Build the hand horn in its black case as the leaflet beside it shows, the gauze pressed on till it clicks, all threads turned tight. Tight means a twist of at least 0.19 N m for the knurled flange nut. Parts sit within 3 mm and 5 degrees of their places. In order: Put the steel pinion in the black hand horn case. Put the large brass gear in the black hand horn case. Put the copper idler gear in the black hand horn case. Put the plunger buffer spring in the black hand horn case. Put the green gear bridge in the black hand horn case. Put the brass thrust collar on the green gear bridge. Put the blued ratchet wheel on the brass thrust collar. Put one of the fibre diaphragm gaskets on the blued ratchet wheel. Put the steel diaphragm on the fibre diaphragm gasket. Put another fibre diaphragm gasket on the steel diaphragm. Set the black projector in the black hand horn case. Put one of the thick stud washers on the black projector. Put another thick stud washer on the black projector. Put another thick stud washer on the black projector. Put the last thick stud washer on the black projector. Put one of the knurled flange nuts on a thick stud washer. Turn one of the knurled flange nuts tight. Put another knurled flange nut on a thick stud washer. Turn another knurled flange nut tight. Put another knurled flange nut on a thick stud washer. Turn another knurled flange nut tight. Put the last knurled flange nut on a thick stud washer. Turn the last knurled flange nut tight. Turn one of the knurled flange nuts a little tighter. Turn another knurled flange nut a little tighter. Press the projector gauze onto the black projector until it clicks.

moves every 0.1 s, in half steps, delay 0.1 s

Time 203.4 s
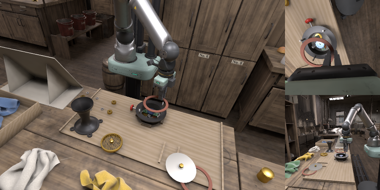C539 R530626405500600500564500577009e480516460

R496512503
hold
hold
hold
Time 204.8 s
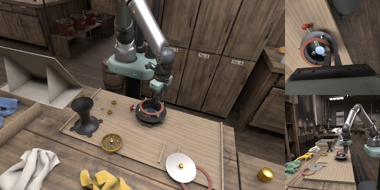C539 R529632405500600500566500575009e481518458

R500510500
R500512500
R500512500
R500510500
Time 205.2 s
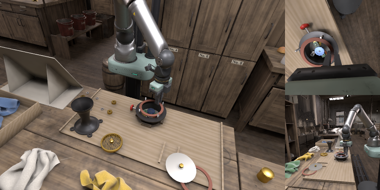C539 R529635405500600500566500575009e481519457

R500510500
R500512500
R500512500
R500508500
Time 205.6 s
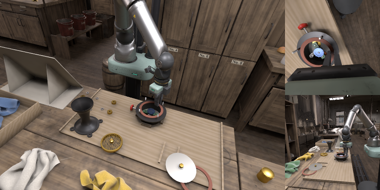C539 R529637405500600500566500575009e482520455

hold
hold
R500500500
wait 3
R500500500500500500510
R500500500500500500508
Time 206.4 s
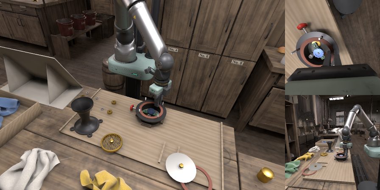C539 R529638405500600500566500575009e482520455

hold
hold
R500496500
R500482500
